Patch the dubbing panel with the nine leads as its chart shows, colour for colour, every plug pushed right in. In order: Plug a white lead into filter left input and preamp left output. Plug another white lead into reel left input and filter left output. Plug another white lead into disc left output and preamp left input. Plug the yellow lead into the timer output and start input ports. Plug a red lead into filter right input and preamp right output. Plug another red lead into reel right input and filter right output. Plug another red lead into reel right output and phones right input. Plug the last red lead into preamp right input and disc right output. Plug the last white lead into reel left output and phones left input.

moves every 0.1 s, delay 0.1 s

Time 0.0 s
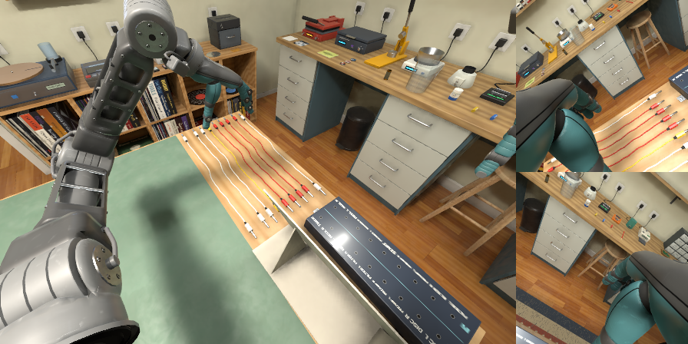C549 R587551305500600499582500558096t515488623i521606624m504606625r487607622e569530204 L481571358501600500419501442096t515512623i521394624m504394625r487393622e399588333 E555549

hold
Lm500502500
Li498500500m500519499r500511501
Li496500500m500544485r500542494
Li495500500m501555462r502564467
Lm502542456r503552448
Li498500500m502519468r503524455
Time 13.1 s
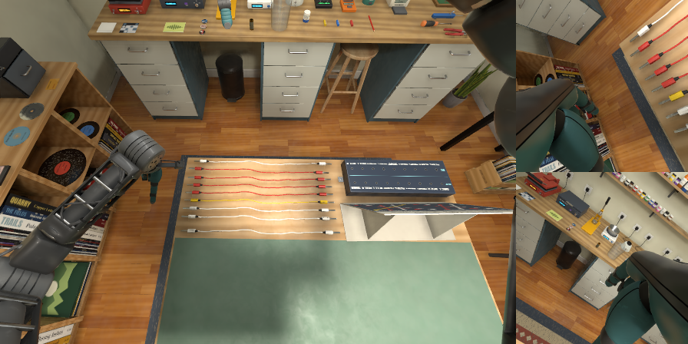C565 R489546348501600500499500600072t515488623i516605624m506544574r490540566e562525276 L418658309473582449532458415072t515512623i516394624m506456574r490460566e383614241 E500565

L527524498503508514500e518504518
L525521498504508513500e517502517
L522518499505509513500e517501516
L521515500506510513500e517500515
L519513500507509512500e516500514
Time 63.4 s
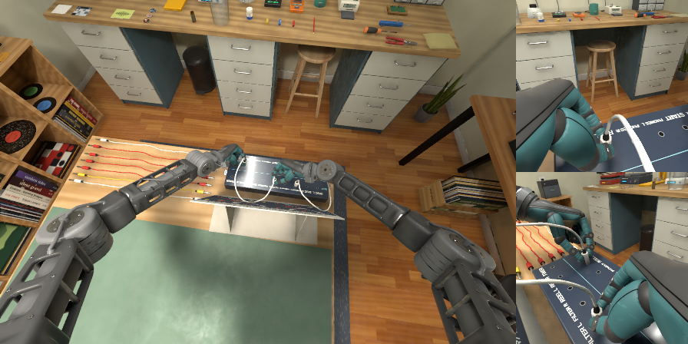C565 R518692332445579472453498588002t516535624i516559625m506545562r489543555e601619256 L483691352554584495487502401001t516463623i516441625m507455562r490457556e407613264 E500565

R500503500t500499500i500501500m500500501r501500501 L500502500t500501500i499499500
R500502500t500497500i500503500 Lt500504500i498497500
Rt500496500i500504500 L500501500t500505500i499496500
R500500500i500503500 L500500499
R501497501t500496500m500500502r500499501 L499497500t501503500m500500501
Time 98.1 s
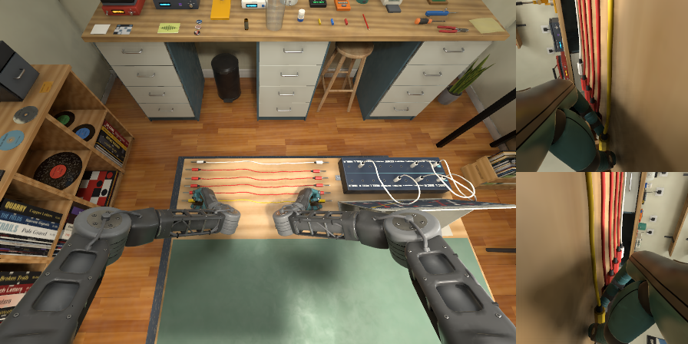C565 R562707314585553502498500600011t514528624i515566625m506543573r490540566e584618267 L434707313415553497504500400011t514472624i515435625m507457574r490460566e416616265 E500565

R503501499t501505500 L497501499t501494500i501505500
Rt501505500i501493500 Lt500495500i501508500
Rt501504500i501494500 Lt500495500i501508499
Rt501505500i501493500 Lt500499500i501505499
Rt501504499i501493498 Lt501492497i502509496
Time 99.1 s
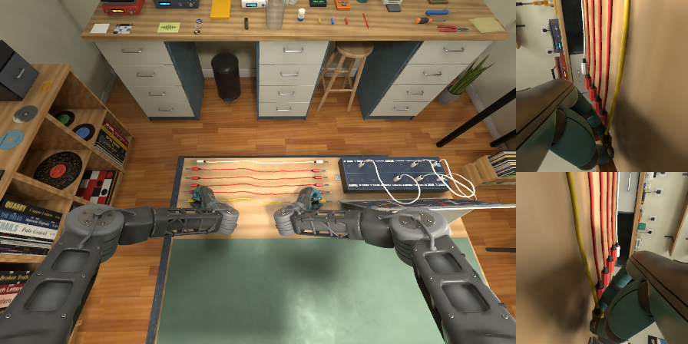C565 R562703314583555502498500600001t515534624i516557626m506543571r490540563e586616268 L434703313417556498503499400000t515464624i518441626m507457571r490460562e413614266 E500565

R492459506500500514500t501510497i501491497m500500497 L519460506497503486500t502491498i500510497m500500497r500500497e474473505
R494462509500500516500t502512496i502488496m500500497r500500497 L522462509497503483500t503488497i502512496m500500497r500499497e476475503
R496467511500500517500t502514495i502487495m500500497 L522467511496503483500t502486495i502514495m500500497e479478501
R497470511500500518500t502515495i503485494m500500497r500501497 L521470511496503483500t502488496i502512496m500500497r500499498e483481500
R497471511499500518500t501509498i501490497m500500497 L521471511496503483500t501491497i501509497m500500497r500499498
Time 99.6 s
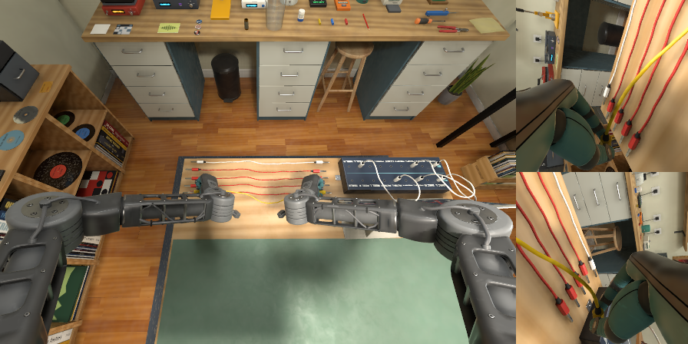C565 R557684318564577502498500600001t515535624i516558626m506544566r490541559e602604268 L445684317435576498496494400001t515465624i516441626m507457566r490459558e401601268 E500565

R497472512499500517500t501508498i501491498r500501498e525479492 L522472511497504482500m500499498
R497471512500500517500m500501498r500501499e523480491 L522472511497504482500r500499499
R497472511500500518500e522483489 L521472511496503483500r500498499
R498473511500500518500r500501499e521485487 L521472512496503483500
R498472512500500517500e520485487 L522472512497503482500
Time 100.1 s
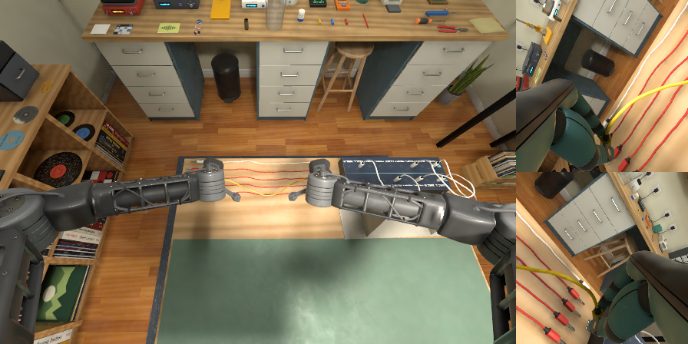C565 R554670324536593501498500600002t515534624i516558626m506545563r490542557e615594264 L458669323463593497487491401002t515465624i516441626m507456563r490457556e393593267 E500565

R498472512500499517500 L521472512497504482500
R497473511500499518500 L521473511496504482500
R498473511500500518500 L521473511497503483500
R498473512499500518500 L521473512497503483500
R498473512499500518500 L521473512496504482500
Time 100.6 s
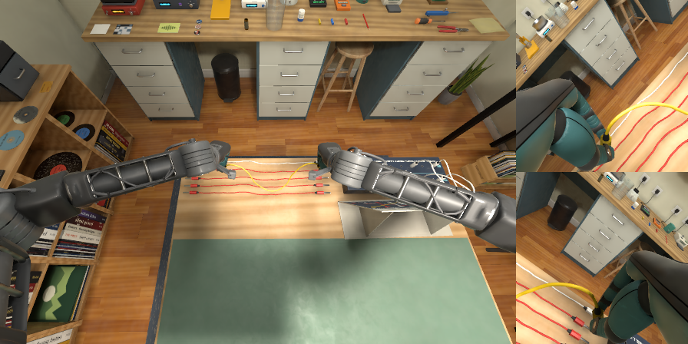C565 R552655330504600500497500600002t515534624i516558626m506545563r490543556e624587257 L471654329495600493477492403002t515465624i516441626m507456563r490456556e389589265 E500565

R497473512500500518500 L521473512497504482500e499494501
R497474511500500518500 L521474512497503482500e501496502
R498474511500500517500 L521474512497503482500e502498502
R498474512500500517500 L522474511496504483500
R497474512500500518500 L522474512496504483500
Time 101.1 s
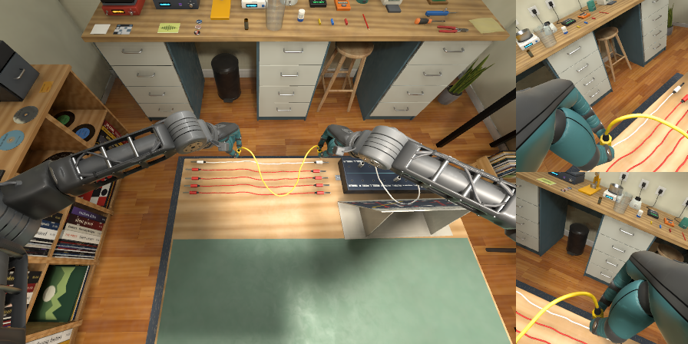C565 R549641337472596499497500600002t515534624i516558626m506545563r490543556e630583251 L484640336527595486468495405002t515465624i516441626m507456563r490456556e389586266 E500565

R497475511500499518500 L521475512497503483500
R498479509500499515500 L517480509498502485500
R499485506499500511500 L513485506498502489500
R499492503 L507492504499501494500
R500498501500500502500
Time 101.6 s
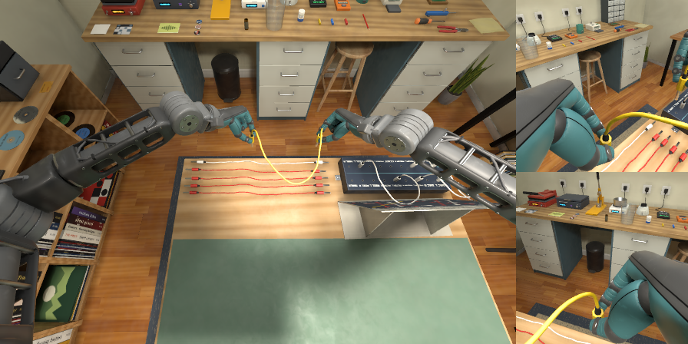C565 R546629341447585498497500600002t515534624i516558626m506545563r490543556e632581249 L494629341549585480463500407002t515465624i516441626m507456563r490456556e392588268 E500565

L500500500500500499500
hold
hold
hold
hold
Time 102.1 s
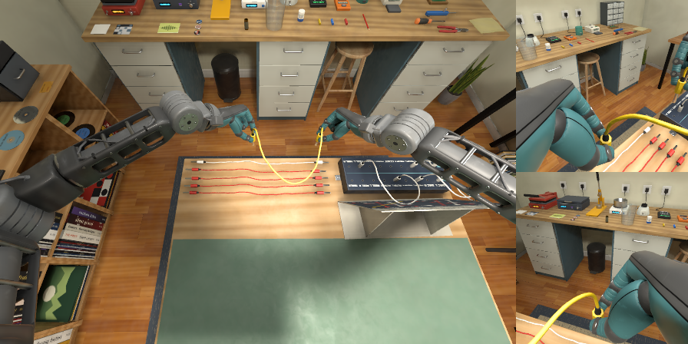C565 R546629341447585498496500600002t515534624i516558626m506545563r490543556e632581248 L494628341550584480463500407002t515465624i516441626m507456563r490456556e392589268 E500565

hold
R501501500
hold
hold
hold
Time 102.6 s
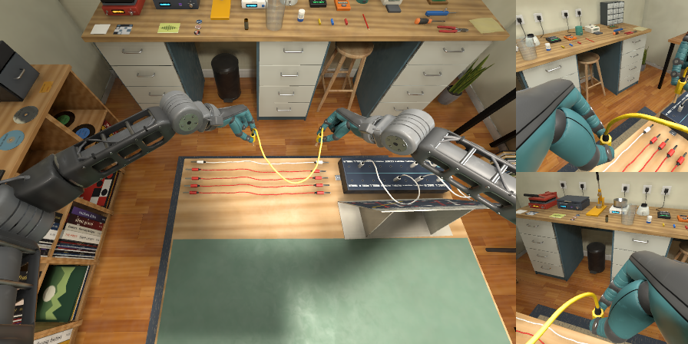C565 R547630341447585498496500600002t515534624i516558626m506545563r490543556e632581248 L494628341550584480463500407002t515465624i516441626m507456563r490456556e392589268 E500565

hold
hold
hold
hold
hold
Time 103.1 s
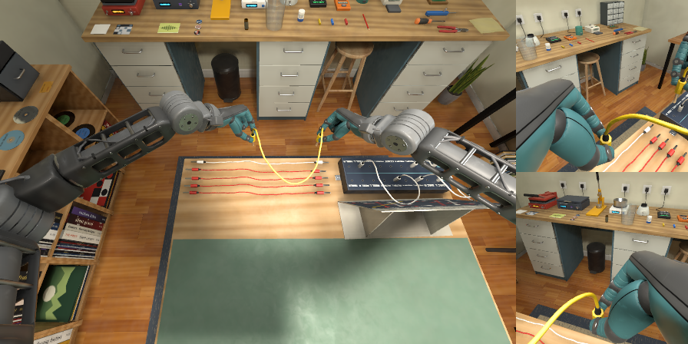C565 R547630341447585498496500600002t515534624i516558626m506545563r490543556e632581248 L494628341550584480463500407002t515465624i516441626m507456563r490456556e392589268 E500565

Rt502509497 B500499500
B500496501
B500489503
B500481505
B500474507
B500466510
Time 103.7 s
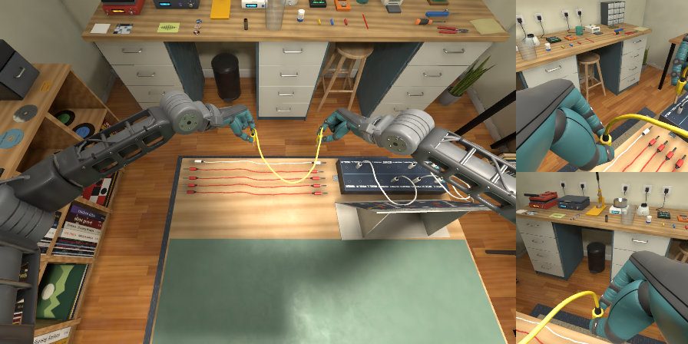C565 R547630341447585498496500600002t515534624i516558626m506545563r490543556e631581248 L494628341550584480463500407002t515465624i516441626m507456563r490456556e391589268 E500565

B500459512
B499453513
B498448514
B498443516
B498438518
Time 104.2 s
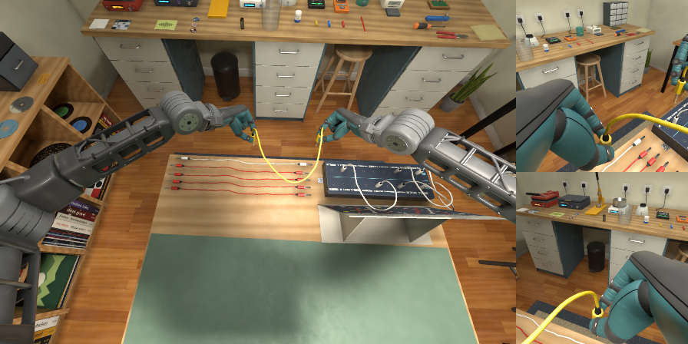C565 R547630341447585498496500600002t515534624i516558626m506545563r490543556e629581248 L494628341550584480463500407002t515465624i516441626m507456563r490456556e390589269 E500565

B496434519
B494432519
B494430519
B493429520
B491429520
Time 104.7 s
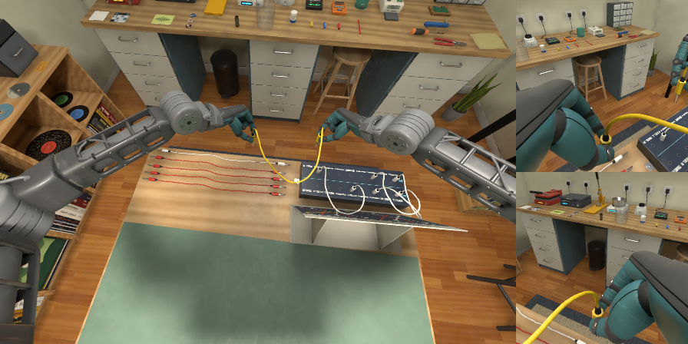C565 R547630341447585498496500600002t515534624i516558626m506545563r490543556e628581248 L494628341550584480463500407002t515465624i516441626m507456563r490456556e389589269 E500565

B490429520
B490431520
B489434519
B489437518
B489441517
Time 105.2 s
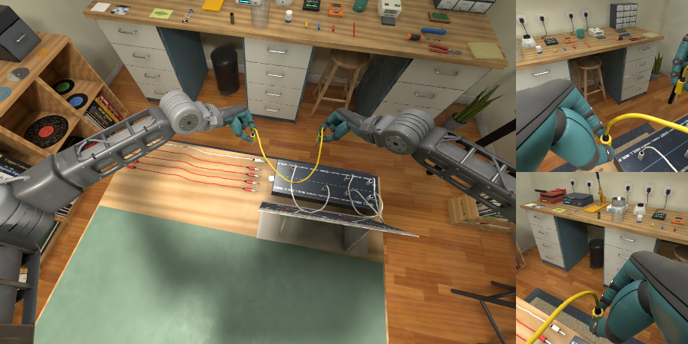C565 R547630341447585498496500600002t515534624i516558626m506545563r490543556e629581248 L494628341550584480463500407002t515465624i516441626m507456563r490456556e389589269 E500565

B488446515
B489452514
B491458512
B491464510
B492471508
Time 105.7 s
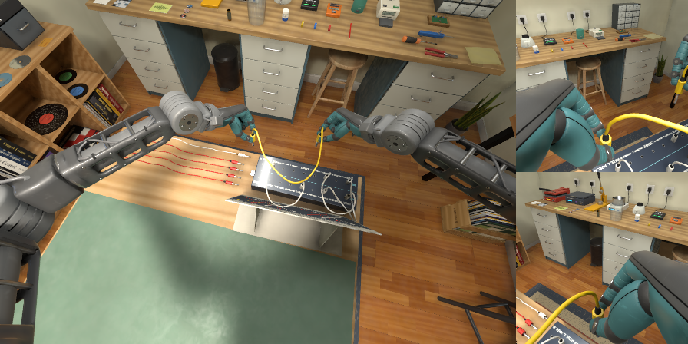C565 R547629341447585498496500600002t515534624i516558626m506545563r490543556e630581248 L494628341550584480463500407002t515465624i516441626m507456563r490456556e390589268 E500565

B494478507
B496486505
B499493502
hold
Lt502491497
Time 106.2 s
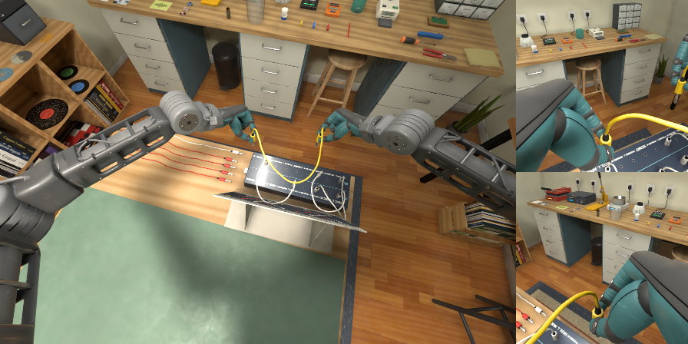C565 R547630341447585498496500600002t515534624i516558626m506545563r490543556e632581248 L494628341550584480463500407002t515465624i516441626m507456563r490456556e392589268 E500565

hold
hold
hold
hold
hold
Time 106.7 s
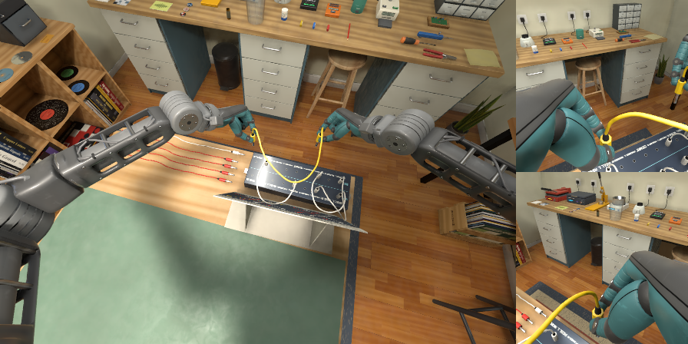C565 R547630341447585498496500600002t515534624i516558626m506545563r490543556e632581248 L494628341550584480463500407002t515465624i516441626m507456563r490456556e392589268 E500565

hold
R498512501 L500512500
R496525501501500501500 L499525499
R494538501 L498538497
R493546502502500501500 L498546498
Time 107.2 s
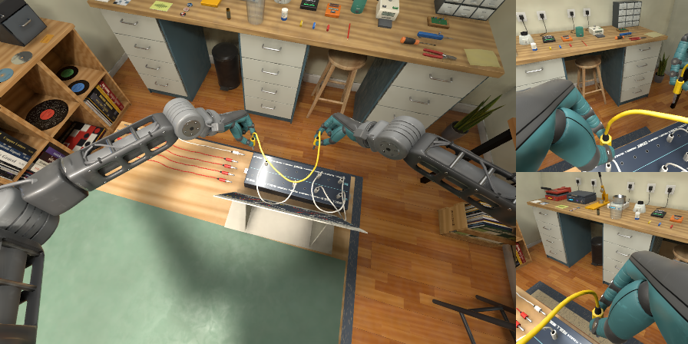C565 R546637342446584499496499600002t515534624i516558626m506545563r490543556e631583249 L494635341550585480463500407002t515465624i516441626m507456563r490456556e393591267 E500565

R492551503502500501500 L498551498501499500500e505518496
R493551502i502489496 L498552498t502490497i502510497
R494551502501500501500 L498551498t502488496i502512496
R496550502t502511497i502488495e487520506 L499550499t502490497i502509497m500499499
R498545501501500500500t502514496i502487495 L500545499t502489497i502511497
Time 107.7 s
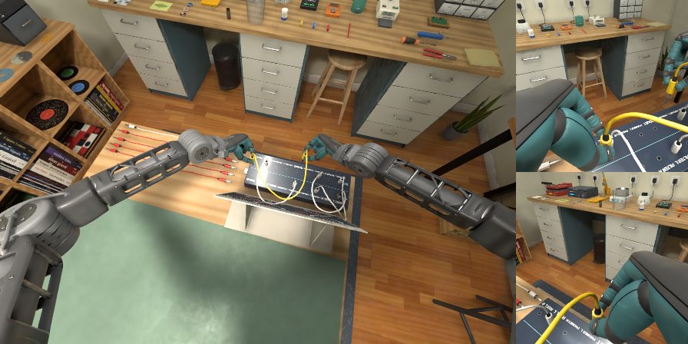C565 R542664343445583500496497600002t515534624i516557626m506545563r490543556e625595252 L493663340550585481463501407002t516465624i516441626m507456563r490456556e396601265 E500565

R500538501t502516495i502485494 L500538500t502487496i502513496
R500528500t502518494i503484494 L500527500t502485495i502515495
R500518500t502516495i503486495 L500518500t501487496i501513495
Rt502514496i502487496 L500508501t501489497i501511496
R501502500t502509498i501492497 Lt502491497i501509497
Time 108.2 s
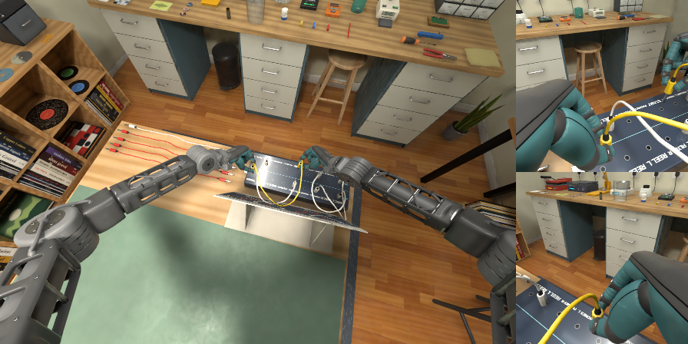C565 R542680343445583500496496600002t515534624i517558626m506545563r490543556e620602254 L493679340550585481463501407002t515465624i516442626m507455562r490456556e401609263 E500565

Rt501508498
Ri501491497 L499500500
hold
hold
R499499501
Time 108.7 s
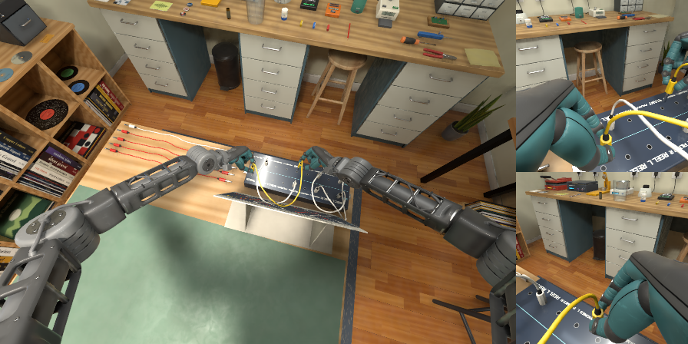C565 R542680343445584501496496600002t515534625i516558626m506545563r490543556e620602254 L493679340550585481463501407002t516465624i516441626m507455562r490456556e402610263 E500565

hold
hold
hold
R499504500499500500500 L498504500502500500500
R499507500498500499500 L496508500503500500500
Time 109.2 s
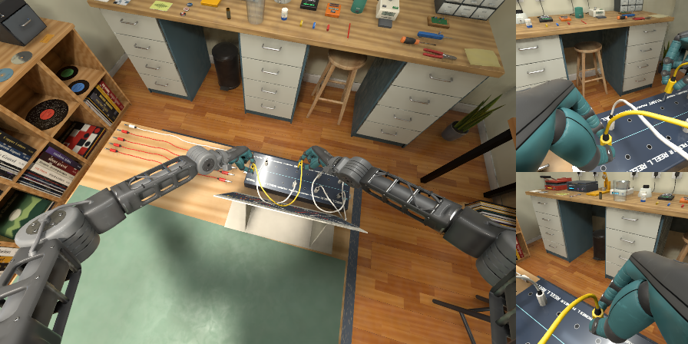C565 R542680343445584500496497600002t515534625i516558626m506545563r490543556e620603254 L493679340550585482463501407003t516465624i516441626m507455562r490456556e402610263 E500565

R499508500 L496509499502500500500
R501508500 L499508500t500490497
R501507500 L501507500
R500507500 L501507500
R499506500 L499506500e502499501
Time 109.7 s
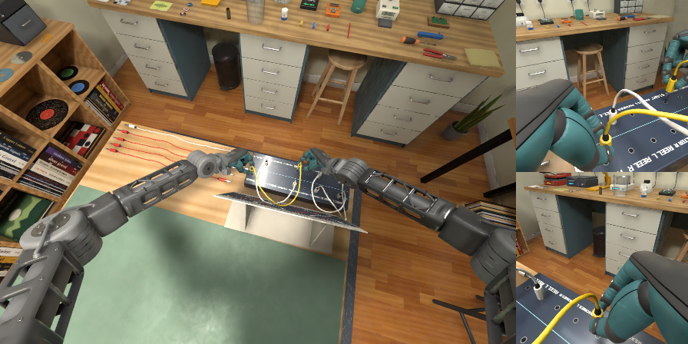C565 R541684343446584499496498600002t515534625i516558626m506545563r490543556e618604255 L492683340550585484463504407002t515465624i516441626m507455562r490456556e402612262 E500565

R500505500 L500505500
hold
R500501500
hold
hold
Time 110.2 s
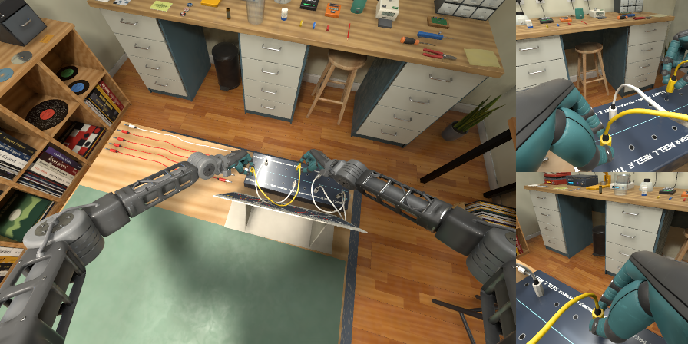C565 R541686343446584499496498600002t515534625i516558626m506545563r490543556e617605255 L492685340550585484463504407002t515465624i516441626m507455562r490456556e403612262 E500565

hold
hold
R500501500t502511497i502490497 L500501500t502489497i502511496m500500501
R500502500t503516494i503485494 L500502500t502484495i503516494r500501501
R500504500i503484494 L500504499t502483495
R501506499t502517494i502483493 L499506499t502483494
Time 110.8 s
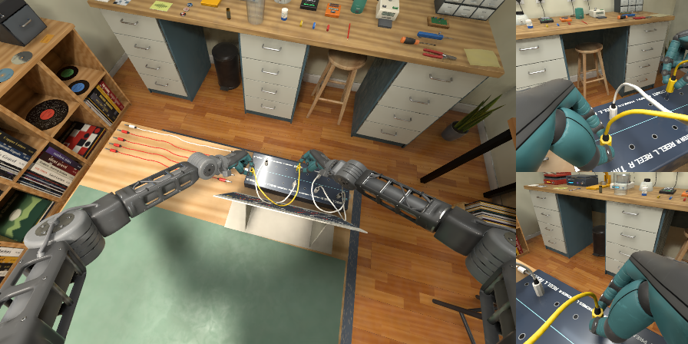C565 R541686343446584499496498600002t515535624i517558626m506545563r490543556e617605255 L492686340550585484463504407002t515465624i516442626m507455563r490457556e403612262 E500565

R501508499 L499508499i502516494m500500499
R501510498 L500510499t502482493i502518493r500499499
R500512497t502520493i504480492 L500512497t502479492i503522491
R500513497t502524491i504477490 L499513497t503475490i505525489
R501514497t502527489i504474488 L498514496t502473488i503528486
